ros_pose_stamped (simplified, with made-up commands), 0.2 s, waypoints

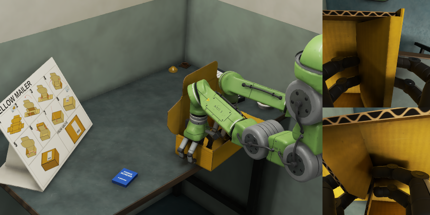R 551 -97 806, 11 -15 -98, -4 99 -15, 0, tips 18 -15 128, 18 1 122, -18 3 124, -18 -13 131. L 526 98 818, 0 0 -100, -10 100 0, 48, tips 19 32 131, 18 -33 131, -18 -33 132, -18 31 131. Base. Camera -430 1244 1876, 61 -62 -50, -70 -72 3
right_pose: {position: {x: 0.5512, y: -0.0975, z: 0.8064}, orientation: {x: -0.022, y: 0.995, z: -0.076, w: 0.052}}
right_gripper: {position: 0.0003}
right_thumb: {thumb_x: 0.0180, thumb_y: -0.0154, thumb_z: 0.1280}
right_index: {index_x: 0.0184, index_y: 0.0009, index_z: 0.1216}
right_middle: {middle_x: -0.0184, middle_y: 0.0028, middle_z: 0.1235}
right_ring: {ring_x: -0.0184, ring_y: -0.0130, ring_z: 0.1312}
left_pose: {position: {x: 0.5261, y: 0.0982, z: 0.8176}, orientation: {x: -0.048, y: 0.999, z: 0.000, w: 0.001}}
left_gripper: {position: 0.0485}
left_thumb: {thumb_x: 0.0187, thumb_y: 0.0316, thumb_z: 0.1311}
left_index: {index_x: 0.0184, index_y: -0.0328, index_z: 0.1311}
left_middle: {middle_x: -0.0184, middle_y: -0.0329, middle_z: 0.1316}
left_ring: {ring_x: -0.0184, ring_y: 0.0313, ring_z: 0.1306}
base: {forward: 0.0000, left: 0.0000, turn_left: 0.000}

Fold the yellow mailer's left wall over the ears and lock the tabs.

right_pose: {position: {x: 0.5484, y: -0.0969, z: 0.7941}, orientation: {x: -0.022, y: 0.996, z: -0.073, w: 0.049}}
right_gripper: {position: 0.0000}
right_thumb: {thumb_x: 0.0184, thumb_y: -0.0031, thumb_z: 0.1214}
right_index: {index_x: 0.0184, index_y: -0.0090, index_z: 0.1191}
right_middle: {middle_x: -0.0184, middle_y: -0.0095, middle_z: 0.1178}
right_ring: {ring_x: -0.0184, ring_y: 0.0117, ring_z: 0.1130}
left_pose: {position: {x: 0.5260, y: 0.1010, z: 0.8156}, orientation: {x: -0.046, y: 0.999, z: 0.003, w: 0.002}}
left_gripper: {position: 0.0400}
left_thumb: {thumb_x: 0.0187, thumb_y: 0.0225, thumb_z: 0.1306}
left_index: {index_x: 0.0184, index_y: -0.0322, index_z: 0.1307}
left_middle: {middle_x: -0.0184, middle_y: -0.0316, middle_z: 0.1316}
left_ring: {ring_x: -0.0184, ring_y: 0.0212, ring_z: 0.1306}
base: {forward: 0.0000, left: -0.0001, turn_left: 0.000}
